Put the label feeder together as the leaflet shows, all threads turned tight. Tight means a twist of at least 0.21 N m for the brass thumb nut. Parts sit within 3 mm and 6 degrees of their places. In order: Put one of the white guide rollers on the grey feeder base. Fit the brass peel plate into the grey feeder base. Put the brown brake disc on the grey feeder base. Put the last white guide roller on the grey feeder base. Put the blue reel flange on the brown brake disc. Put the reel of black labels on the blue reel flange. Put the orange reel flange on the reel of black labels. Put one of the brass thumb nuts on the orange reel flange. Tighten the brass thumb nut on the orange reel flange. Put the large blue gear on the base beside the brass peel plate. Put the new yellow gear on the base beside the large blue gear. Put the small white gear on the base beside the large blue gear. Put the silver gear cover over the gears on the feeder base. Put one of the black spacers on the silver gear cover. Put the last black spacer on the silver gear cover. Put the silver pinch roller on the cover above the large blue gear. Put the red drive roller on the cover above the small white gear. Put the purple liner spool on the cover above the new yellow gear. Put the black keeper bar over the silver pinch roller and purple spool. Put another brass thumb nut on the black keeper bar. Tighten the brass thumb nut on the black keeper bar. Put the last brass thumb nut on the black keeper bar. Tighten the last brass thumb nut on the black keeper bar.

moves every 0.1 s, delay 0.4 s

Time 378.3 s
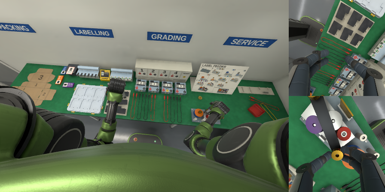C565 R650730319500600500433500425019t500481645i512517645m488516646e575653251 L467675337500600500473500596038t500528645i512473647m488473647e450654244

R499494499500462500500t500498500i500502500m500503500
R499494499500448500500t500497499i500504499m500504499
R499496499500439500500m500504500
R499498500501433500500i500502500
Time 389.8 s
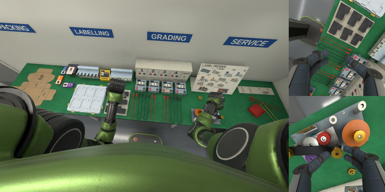C565 R650729319499600499402499521032t500475645i512524647m488524647e578651259 L466675337500600500473500596038t500528645i512473647m488473647e449654244

R501500499501477499500
hold
hold
hold
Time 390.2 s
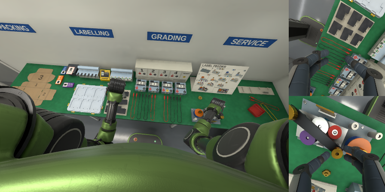C565 R650729319500600499412500453032t500475645i512524647m488524647e574653253 L466675337500600500473500596038t500528645i512473647m488473647e450654244

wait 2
R499500499
hold
R498500499
hold
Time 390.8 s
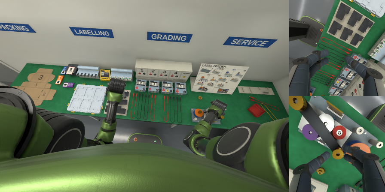C565 R650729319501600500415501447032t500475645i512524647m488524647e574653252 L466675337500600500473500596038t500528645i512473647m488473647e449654244

hold
hold
R500499499500502500500t500504500i500494500m500495500
R500499499500508500500
R500499498500523500500t500504500i500494500m500495500
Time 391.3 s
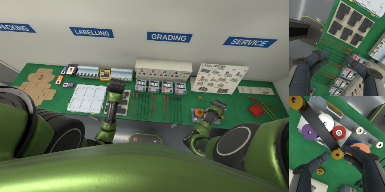C565 R650730319501600500415500447032t500475645i512524647m488524647e574653252 L466675337500600500473500596038t500528645i512473647m488473647e449654244

R500499498500538500500t500504501m500496500
R500499499500551500500t500502499i500497499m500498499
R500499499500561500500t500508497i500494498m500494498
R500499499500567500500t500513494i500490496m500489496
R500499499500570499500
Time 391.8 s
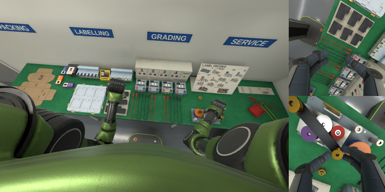C565 R650730319500600500405500468022t500479646i512518647m488519647e574653253 L466675337500600500473500596038t500528645i512473647m488473647e449654244

R500498499500571499500t500512496i500490497m500489497
R500498500499571499500t500512496i500490497m500488496
R500498500499571500500
R500498499500571501500
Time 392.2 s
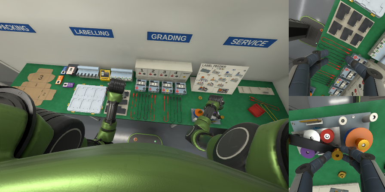C565 R650730318499600500409499542018t500481644i512516646m488518646e580650262 L466675337500600500473500596038t500528645i512473647m488473647e449654244

R500498499500571501500
R500498499500571501500
R500498499500571501500t500511496m500489496
R500498499500571501500
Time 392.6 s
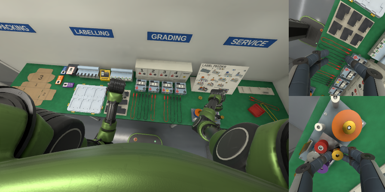C565 R650730318501600500472500596018t500481644i512516646m488518646e592643274 L467675337500600500473500596038t500528645i512473647m488473647e450654243

R500498499500571501500
R500498499500571501500
R500498499501571501500
R499498499501571501500t500511497i500492497m500490497
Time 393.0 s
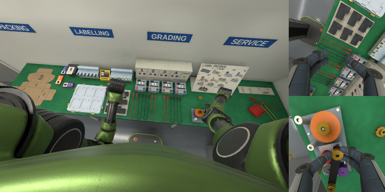C565 R649730318501600500553500585018t500481644i512516646m488517646e603636279 L466675336500600500473500596038t500528645i512473647m488473647e449654243

R499498499501571500500
R499499498501572500500
R499499499502572500500t500511496m500491497
R499499499502572500500t500510496i500493497m500492497
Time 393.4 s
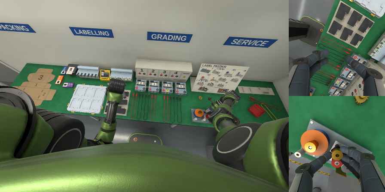C565 R649730318501600499599500516018t500481645i512515646m488517646e605637273 L466675336500600500473500596038t500528645i512473647m488473647e449654243

R499499499502571500500i500494498
R499499499502571500500t500509497m500493497
R499499499502571499500t500510497m500492497
R499498499501572499500t500511496i500493497
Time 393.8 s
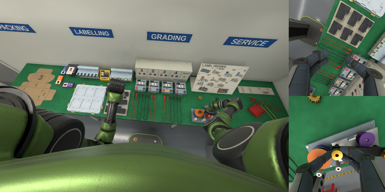C565 R650730319500600498584499445018t500480645i512515646m488517646e595645262 L466675336500600500473500596038t500528645i512473647m488473647e449654243

R499498499502569499500t500512496m500491497
R499498499502563498500
R499498500502556498500i500493498
R499498501502541498500
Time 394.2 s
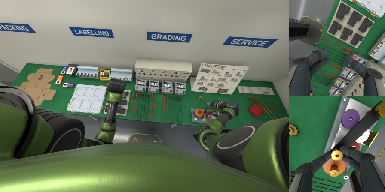C565 R650730319499600498514498401019t500480645i512515646m488517646e582651254 L466675337500600500473500596038t500528645i512473647m488473647e449654243

R499498501502523498500
R499498500501509499500
hold
Rt500510496
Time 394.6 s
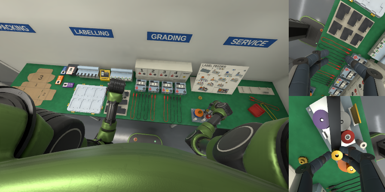C565 R650730319499600499439499421018t500481645i512515646m488517646e575653251 L466675337500600500473500596038t500528645i512473647m488473647e449654244

Rt500506498i500496499m500495498
R499498500501498500500t500503499i500498499m500498499
R499498500501494500500t500499500i500500499m500501500
R499498500500482500500t500498500i500501500m500501500
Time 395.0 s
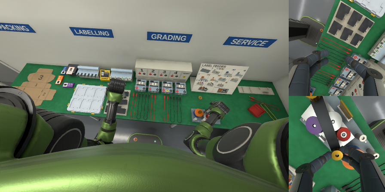C565 R650730319500600500433500426018t500481645i512515646m488517646e574653251 L466675337500600500473500596038t500528645i512473647m488473647e449654244

R499497500500467500500t500497500i500502500m500502500
R499496500500454500500t500497500i500504500m500504500
R499497500501444500500t500497500
R499498500501436500500t500499500i500504500m500503500
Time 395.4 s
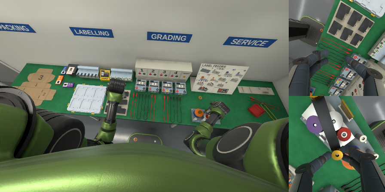C565 R650730319500600500439500421022t500479645i512517646m488519646e575653251 L466675337500600500473500596038t500528645i512473647m488473647e449654244

R500498500501431500500i500504500m500502500
R500498500501429500500t500500501m500502500
R500498499501429500500
R499499499500430501500t500499500
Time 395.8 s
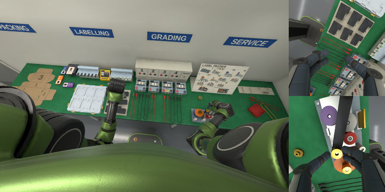C565 R650729319500600499497499400029t500476645i512521646m488522646e581652253 L466675337500600500473500596038t500528645i512473647m488473647e450654244

R499499498500430501500
R498498498499430501500
R499498498500430500500
R498498498499429500500
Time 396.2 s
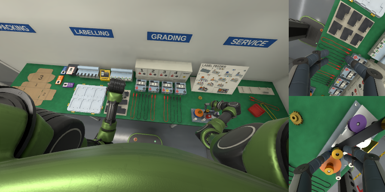C565 R649729319500600500580500440031t500475645i512524646m488524646e593646261 L466675337500600500473500596038t500528645i512473647m488473647e449654244

R499498498499429500500
R498498499499429500500
R499498499499430500500
R499499499499430500500
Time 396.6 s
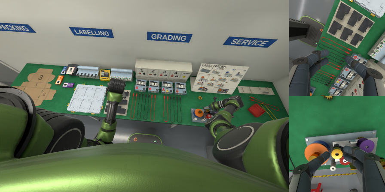C565 R649729318500600501600499510032t500475645i512524646m488524646e604638272 L466675337500600500473500596038t500528645i512473647m488473647e449654243

R500498499499430500500
R499499499500430500500
R499499499500430500500
R499499499500430500500
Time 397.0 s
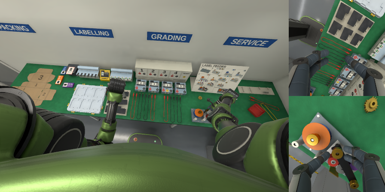C565 R650729318500600500558500581032t500475645i512524646m488524646e603635279 L466675337500600500473500596038t500528645i512473647m488473647e449654243

R499498498499429499500
R499498499499429499500
R499499499500430499500
R500499499500430499500
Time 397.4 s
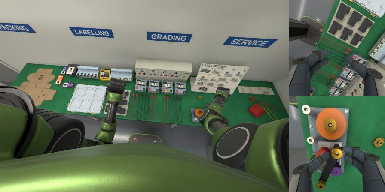C565 R650729318499600501478499597032t500475645i512524646m488524646e593642275 L466675336500600500473500596038t500528645i512473647m488473647e449654243

R500500499501430499500
R499500499501431499500
R499500500501435500500
R500501500501440499500
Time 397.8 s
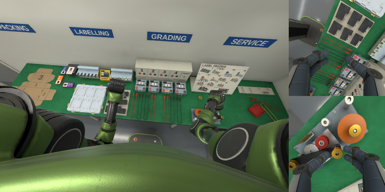C565 R650729318499600499407500538032t500475645i512524646m488524646e581650263 L466675337500600500473500596038t500528645i512473647m488473647e449654243

R501501500501453499500
R501501500501471499500
hold
hold
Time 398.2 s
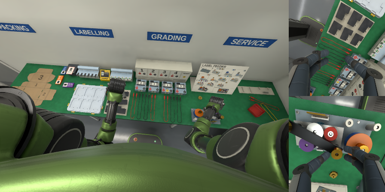C565 R650730319500600499407499462032t500475645i512524646m488524646e575653254 L466675337500600500473500596038t500528645i512473647m488473647e450654244

R499499499501500500500
hold
R499499498500502500500t500504500i500496500m500495500
R499499498500504500500
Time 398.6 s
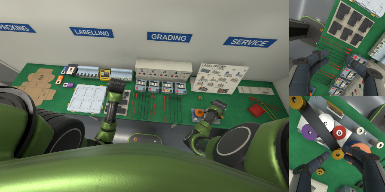C565 R650730319500600500415500447032t500475645i512524646m488524646e574653252 L466675337500600500473500596038t500528645i512473647m488473647e449654244

R499498498500513500500t500504500i500496500
R499499499500529500500t500504500i500496500m500496500
R499499499500544500500t500501500i500499500m500499500
R499499499500556500500t500508497i500495498m500494498
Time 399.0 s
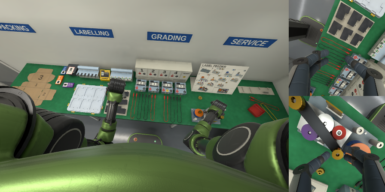C565 R650730319500600500414500448027t500477645i512521646m488521646e574653252 L466675337500600500473500596038t500528645i512473647m488473647e449654244

R499499498500564500500t500514494i500490496m500489496
R500499498500569499500t500518492i500488495m500487495
R500498498499570499500t500517493i500490497
R499498498499570499500i500490497m500487496
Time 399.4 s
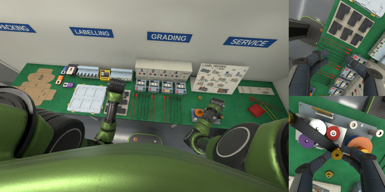C565 R650730318499600500400499500021t500480645i512517646m488518646e576652255 L466675337500600500473500596038t500528645i512473647m488473647e449654244

R499498498499570500500i500489497m500487495
R499498498500571500500
R499498498499571500500
R498498499499571500500
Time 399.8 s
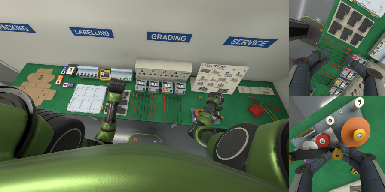C565 R650730318500600500433500574018t500482644i512516645m488517646e584648266 L466675337500600500473500596038t500528645i512473647m488473647e449654243

R498498499499570501500
R499498499500570501500
R499498498500570501500
R499498498500571500500
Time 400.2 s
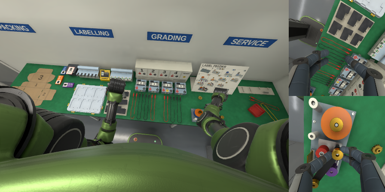C565 R650730318501600500502500600018t500482644i512516645m488517646e596640277 L466675337500600500473500596038t500528645i512473647m488473647e449654243

R498498499500571500500
R498498499500571500500
R499498499501570501500
R499498499501571500500
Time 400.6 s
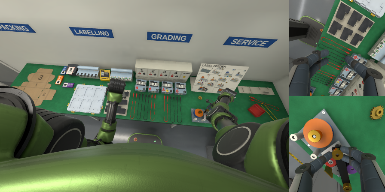C565 R649730318501600500582500557018t500482644i512516646m488517646e605635278 L466675336500600500473500596038t500528645i512473647m488473647e449654243

R499498499501571500500
R499498499501571500500
R499499499501571500500
R499499499501571499500
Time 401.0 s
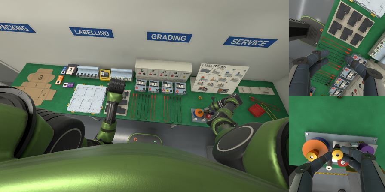C565 R649730318500600499599500486018t500482644i512516646m488517646e602640269 L466675336500600500473500596038t500528645i512473647m488473647e449654243

R499498499501571499500
R499498498501571499500
R499499498501571498500
R499498498501566498500
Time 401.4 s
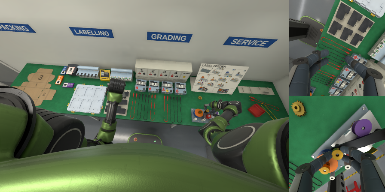C565 R649730319499600499555499417018t500481644i512516646m488517646e591648259 L466675337500600500473500596038t500528645i512473647m488473647e449654243

R499498499501560498500
R499498499502551498500
R500498499501534498500
hold
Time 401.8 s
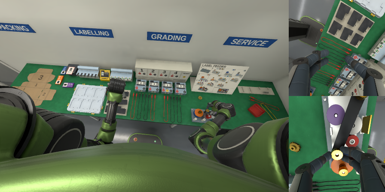C565 R650730318499600499474498403018t500481644i512516645m488516645e578652252 L466675337500600500473500596038t500528645i512473647m488473647e449654243

hold
hold
R499498500
R499498500501500499500
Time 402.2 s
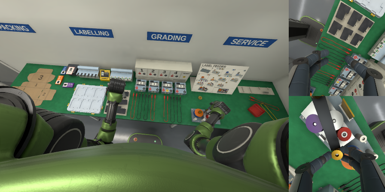C565 R650730319499600500433499426018t500481644i512516645m488516645e575653251 L466675337500600500473500596038t500528645i512473647m488473647e449654244

hold
hold
R499498499500497499500t500511496i500492497m500491497
R499498499500492499500t500503499i500498499m500497499
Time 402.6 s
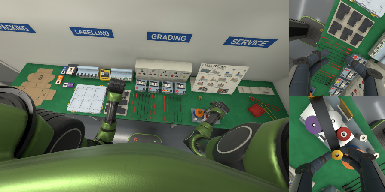C565 R650730319500600500433500426018t500481644i512516645m488516645e575653251 L466675337500600500473500596038t500528645i512473647m488473647e449654244

R499497499500478500500t500499500i500501500m500501500
R499496499500463500500t500498500i500502500m500502500
R499496499500450500500t500497500i500503500m500504500
R499497499500441500500m500503500
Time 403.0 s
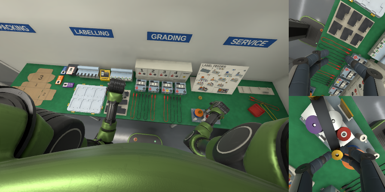C565 R650730319500600500438500422019t500480644i512516646m488517646e574653251 L466675337500600500473500596038t500528645i512473647m488473647e449654244

R499498500501434500500
R499498500501430500500
R499499500501429501500i500503500m500502500
R499499499500429501500m500503500
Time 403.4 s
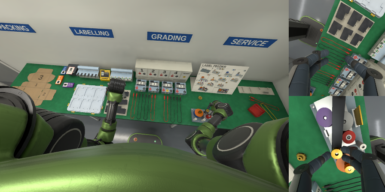C565 R650729319500600499492499400026t500477644i512519646m488520646e579652252 L466675337500600500473500596038t500528645i512473647m488473647e450654244

R499499499500430501500
R499498499500430500500t500499501i500502501m500502501
R499498498500430500500i500502501
R499498498499429500500t500499501
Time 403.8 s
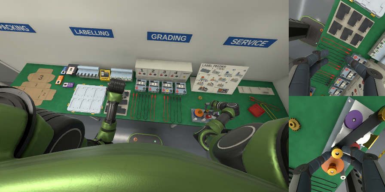C565 R649730319500600500562500422028t500476644i512521646m488522646e591648259 L466675337500600500473500596038t500528645i512473647m488473647e449654244

R499498498499429501500
R499498498499430500500
R499498499499430500500
R498499499499430500500
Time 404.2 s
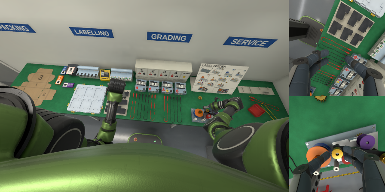C565 R649730318501600501600499495031t500475645i512523647m488524647e602640270 L466675337500600500473500596038t500528645i512473647m488473647e449654244

R499498499499429500500
R499499499499429500500
R499499498500430500500
R499499498500430499500
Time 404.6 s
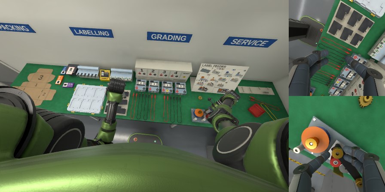C565 R649729318500600500562500579031t500475646i512523647m488524647e604635278 L466675337500600500473500596038t500528645i512473647m488473647e449654243

R500499498500430499500
R500498499499429499500
R500499499499430499500
R499499500500430499500
